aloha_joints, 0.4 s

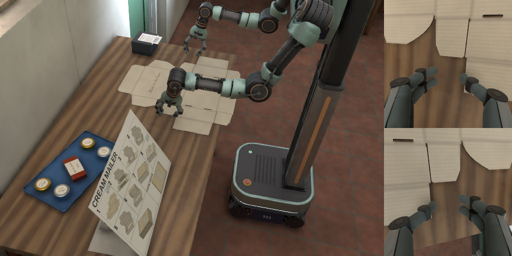R joints 16 4 81 14 -85 2, 556 -229 827, 21 17 -96, 98 -6 20, 40, tips 0 -29 146, 12 28 147, -12 28 147. L joints 20 11 73 21 -83 -4, 573 279 827, 20 -18 -96, -98 0 -20, 40, tips 0 30 146, 12 -27 146, -12 -28 146. Torso joints 797. Base. Camera 292 1480 1944, 10 -71 -70, -98 -19 5
[0.355, 0.190, 1.281, 0.371, -1.446, -0.074, 0.32, 0.000, 0.030, 0.146, 0.012, -0.027, 0.146, -0.012, -0.028, 0.146, 0.281, 0.077, 1.406, 0.244, -1.475, 0.037, 0.32, 0.000, -0.029, 0.146, 0.012, 0.028, 0.147, -0.012, 0.028, 0.147, 0.797, 0.000, 0.000, 0.000]

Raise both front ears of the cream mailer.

[0.354, 0.192, 1.287, 0.372, -1.451, -0.073, 0.32, 0.000, 0.030, 0.145, 0.012, -0.028, 0.146, -0.012, -0.028, 0.146, 0.282, 0.078, 1.403, 0.246, -1.474, 0.036, 0.32, 0.000, -0.030, 0.146, 0.012, 0.028, 0.147, -0.012, 0.028, 0.147, 0.797, 0.000, 0.000, 0.000]
